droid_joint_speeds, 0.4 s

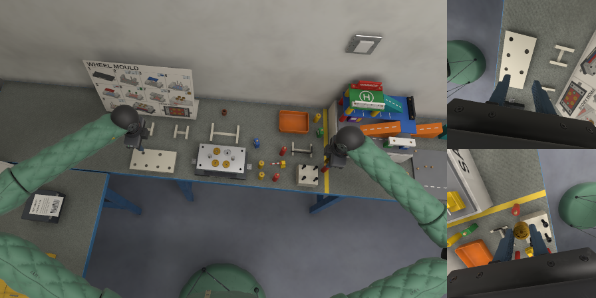R joints 96 72 -84 117 98 -101 -33, 642 -418 146, -3 -1 -100, -98 18 2, 29. L joints 128 54 -123 111 -70 82 133, 710 308 172, 0 0 -100, 99 -10 0, 42. Torso joints 496. Base. Camera 280 -7 1248, 35 0 -94, 0 -100 0

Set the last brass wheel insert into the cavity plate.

[0.05, -0.39, -0.06, 0.00, 0.10, 0.02, 0.62, 1.00, 0.01, 0.00, 0.00, 0.00, 0.00, 0.01, 0.00, 0.62, -0.004, 0.000, 0.000, 0.000]
